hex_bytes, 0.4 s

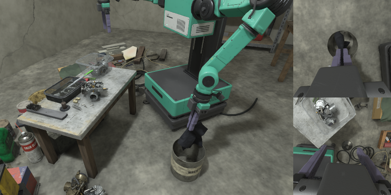R -232 281 1119, 0 100 0, -43 0 90, 80. L 184 538 562, -15 99 -5, -30 0 96, 6. Camera 834, 0 57 82, 100 0 0

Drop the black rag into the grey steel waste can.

800801800800800800000779804B507F18047F9E8E
